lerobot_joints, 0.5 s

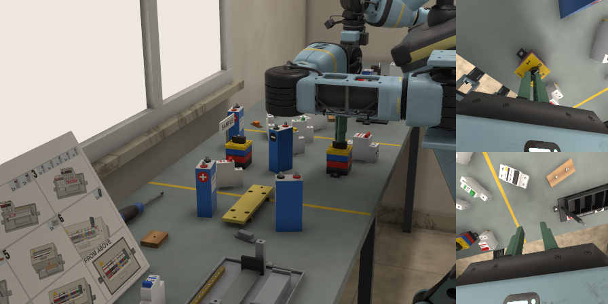R joints 127 80 -82 118 -78 106 -136, 387 -411 1063, 0 1 -100, -8 -100 -1, 33. L joints 114 5 -87 111 -90 93 -43, 339 -51 957, 1 0 -100, 51 -86 0, 8. Torso joints 421. Base. Camera 23 1484 1470, 36 -87 -34, -93 -38 -2
{"right_j1.pos": 127.3, "right_j2.pos": 80.4, "right_j3.pos": -81.8, "right_j4.pos": 118.0, "right_j5.pos": -78.2, "right_j6.pos": 106.3, "right_j7.pos": -135.9, "right_grip.pos": 30, "left_j1.pos": 114.1, "left_j2.pos": 5.1, "left_j3.pos": -87.2, "left_j4.pos": 111.3, "left_j5.pos": -90.3, "left_j6.pos": 93.2, "left_j7.pos": -43.5, "left_grip.pos": 7, "t1.pos": 421.2, "forward.pos": 0.0, "left.pos": 0.0, "turn_left.pos": 0.0}

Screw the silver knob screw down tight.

{"right_j1.pos": 127.4, "right_j2.pos": 80.4, "right_j3.pos": -81.8, "right_j4.pos": 118.1, "right_j5.pos": -78.2, "right_j6.pos": 106.3, "right_j7.pos": -135.8, "right_grip.pos": 30, "left_j1.pos": 113.9, "left_j2.pos": 4.9, "left_j3.pos": -86.9, "left_j4.pos": 111.1, "left_j5.pos": -90.2, "left_j6.pos": 93.6, "left_j7.pos": -107.1, "left_grip.pos": 0, "t1.pos": 421.2, "forward.pos": 0.0, "left.pos": -0.1, "turn_left.pos": 0.0}
